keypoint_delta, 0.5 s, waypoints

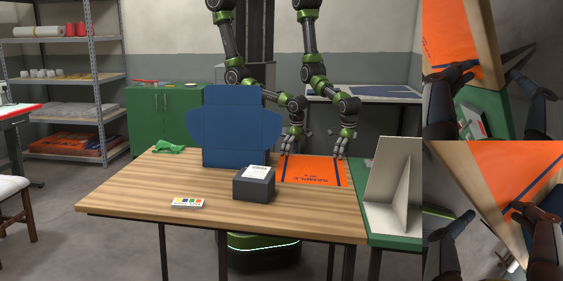R 331 553 1519, -35 82 -46, -49 -58 -65, 63, tips 0 -40 146, 12 40 147, -12 41 147. L 543 554 1464, -35 81 -47, 49 58 65, 63, tips 0 40 145, 12 -41 146, -12 -40 146. Base. Camera 1344, -1 30 96, 100 2 0

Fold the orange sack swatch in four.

R500498512494493492507509510t500508499i500494500m500494500 L501497512494493493508510510t500492499i500506500m500507500 B500500500
